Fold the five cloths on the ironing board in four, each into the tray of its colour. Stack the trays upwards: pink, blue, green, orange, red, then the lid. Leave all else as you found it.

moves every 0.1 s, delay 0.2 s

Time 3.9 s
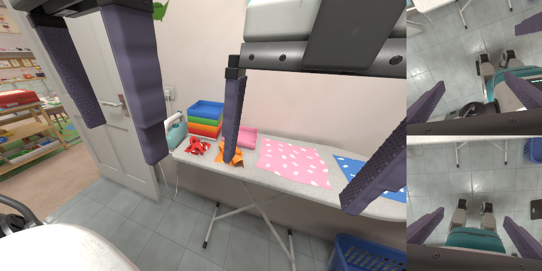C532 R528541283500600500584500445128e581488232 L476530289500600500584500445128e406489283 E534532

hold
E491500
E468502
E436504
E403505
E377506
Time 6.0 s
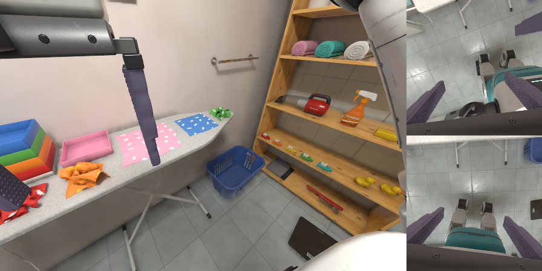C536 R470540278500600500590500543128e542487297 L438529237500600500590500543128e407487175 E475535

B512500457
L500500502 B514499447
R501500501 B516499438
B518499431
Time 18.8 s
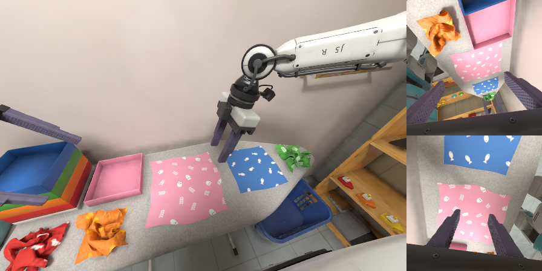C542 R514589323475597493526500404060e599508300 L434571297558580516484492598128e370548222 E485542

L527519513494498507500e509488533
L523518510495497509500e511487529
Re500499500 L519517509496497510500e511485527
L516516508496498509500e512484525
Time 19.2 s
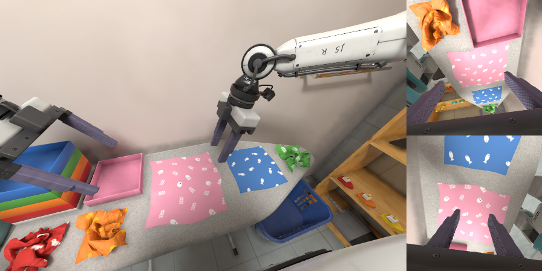C542 R514590323475597493526500404060e599508300 L446580303548587509480500598128e374543237 E485542

L512514507497497509500e510484519
L509512506499497509500e509485515
L506511504499498508500e509486513
L504509503499498506500e508490511
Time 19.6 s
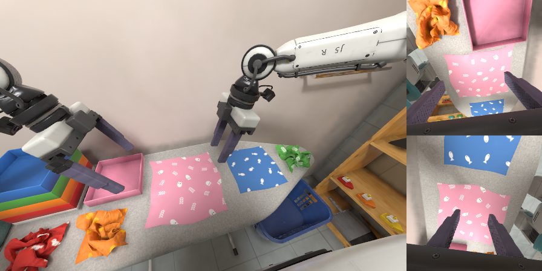C542 R514590323475597493526500404060e599508300 L452586307534594507476502597128e379536247 E485542

L502506504500498505500e506492508
L501505503500499504500e505492506
L501503501500499503500
hold
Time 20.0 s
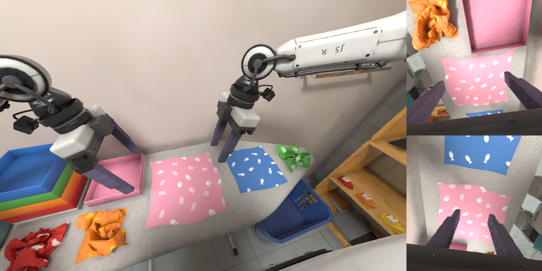C542 R514590323475597493526500404060e599508300 L453589308526596507474501597128e382532251 E485542

L500501500
hold
hold
hold
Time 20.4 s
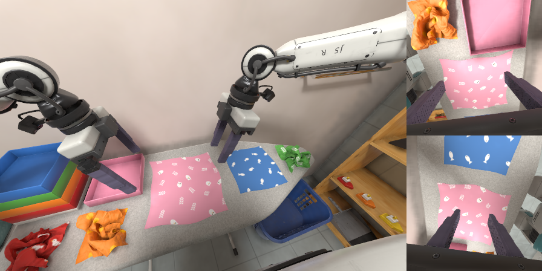C542 R514590323475597493526500404060e599508300 L453590308525597507473500596128e382532251 E485542

E507506
E527523
E550543
E560553
E549543
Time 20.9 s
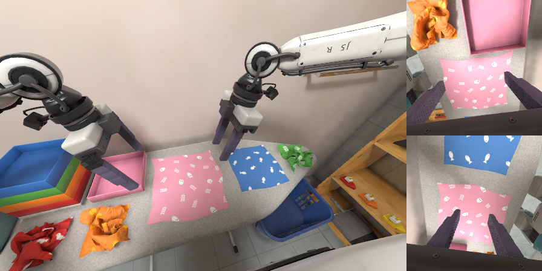C545 R520589323475597495521500402060e603507294 L458589311526597505479500598128e384531259 E488545

hold
hold
hold
hold
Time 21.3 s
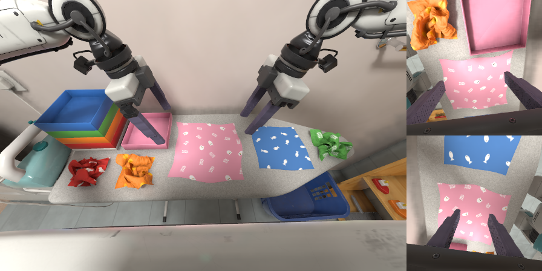C555 R538585319474597500501500400060e613504275 L475586320526597500499500600128e392527283 E500555

hold
hold
R500509500 L505508501500501500487
R500519500500501500497 L510518502501501500471
R501525500499501500500e502514507 L512524503501501500500
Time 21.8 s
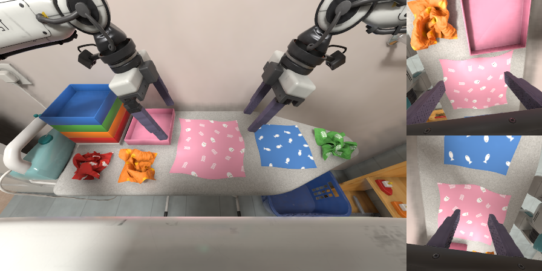C555 R538587319474597500500500400060e614504275 L476587320526597500500500600128e393528284 E500555

R501526501499501500500e504518508 L512526503500502500460
R501528501500502500500 L511528503500502500461
R500529500500502500495 L511529502501501500465
R500529499e503519507 L508529502501501500500
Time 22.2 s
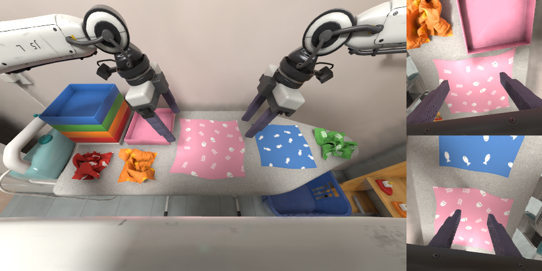C555 R538596319474597499499499400057e614510278 L480596321526597500502500600088e396532288 E500555

R501529500500501500500e503522507 L506529501501502500487
R501529501500502501500e500517507 L504529501
R500528501 L502528500500501500500
R499525500500501500500 L501525500
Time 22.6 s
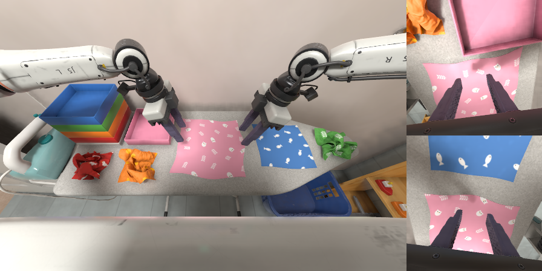C555 R539611319474597500496499400052e615518281 L484611322525597500504499600051e399538290 E500555

R500522499e499513505 L500522500
R501513500e500511503 L500513501
R500504500 L500504500
hold
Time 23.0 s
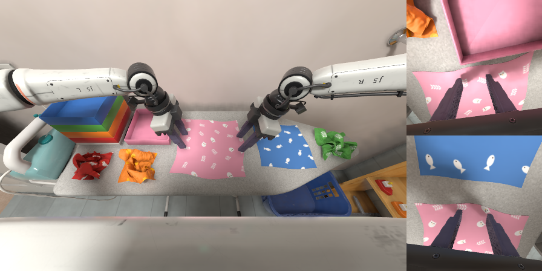C555 R539620319474597500495498400052e614523283 L484620322526597500505499600051e400543291 E500555

hold
hold
R500501500 L500501500
L501502500
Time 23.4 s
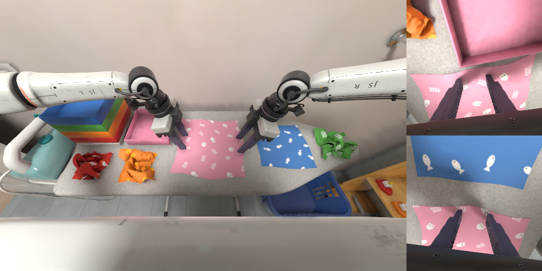C555 R539620319474597500495499400052e614523283 L484620322526597500505499600051e400543291 E500555

R500502500 L501503500
L501503500
R499501500 L500503500
R499501500 L500503500
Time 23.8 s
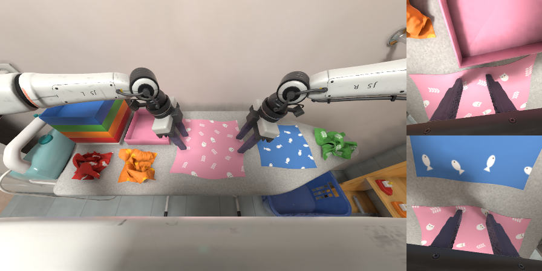C555 R539621319474597500495499400052e614523284 L485621322526597500505499600051e400543291 E500555

hold
R500502501
hold
R500501500500500500497
L501503500
hold
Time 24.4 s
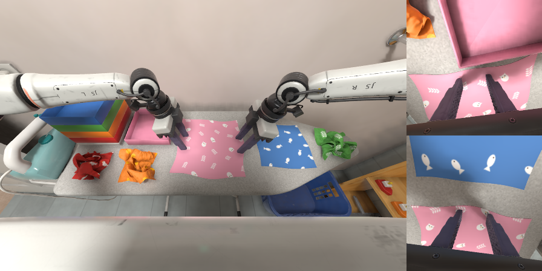C555 R538621319474597500495499400052e614523284 L485621322525597500505499600051e400543291 E500555

R500501500499500500508
hold
hold
hold
R500502500
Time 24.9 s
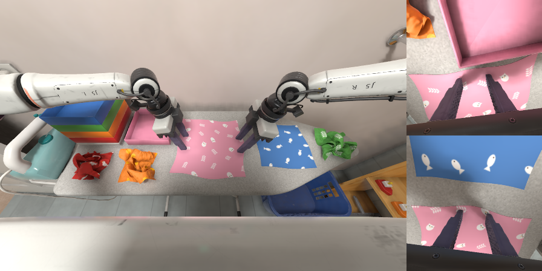C555 R538621319474597500495498400050e614524284 L485621322525597500505499600051e400543291 E500555

R500502500500500500493 L500503500501500500492
hold
R500502500500500500492
hold
R500503500
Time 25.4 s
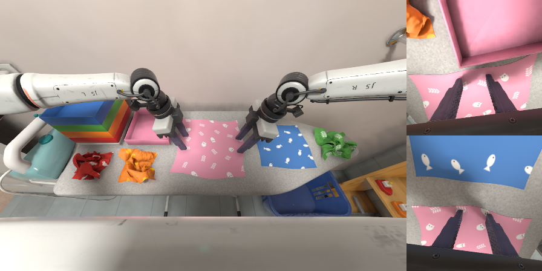C555 R538621319474597500495499400050e614523284 L485621322525597500505499600044e400543291 E500555

hold
hold
R500502500
R500502500499499500492 L500503501500500500492
